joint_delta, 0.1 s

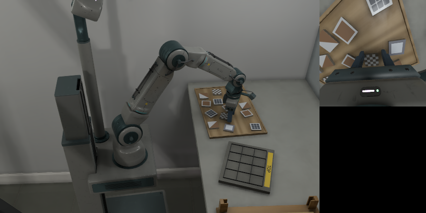R joints -13 29 1 97 -1 53 43, 568 123 31, 0 0 -100, -49 -87 0, 51. Torso joints 390. Base. Camera 82 -1134 1096, 9 79 -61, 99 -13 -3

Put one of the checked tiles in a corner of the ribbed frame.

R494489501503500508506500 B500500500
